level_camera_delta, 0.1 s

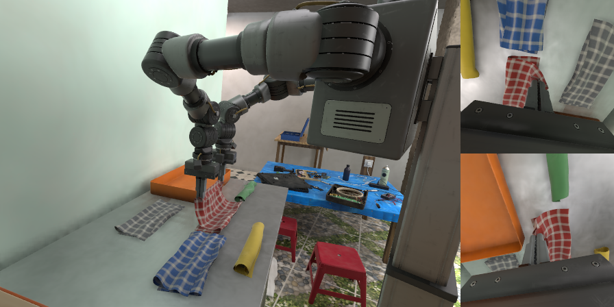R -13 335 1018, 0 100 0, 95 0 -30, 2. L -77 335 810, 0 100 1, -95 0 30, 2. Base. Camera 452, 2 21 98, 100 -8 0

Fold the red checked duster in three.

R490505504500500500498 L490505502500500500499 B500500500
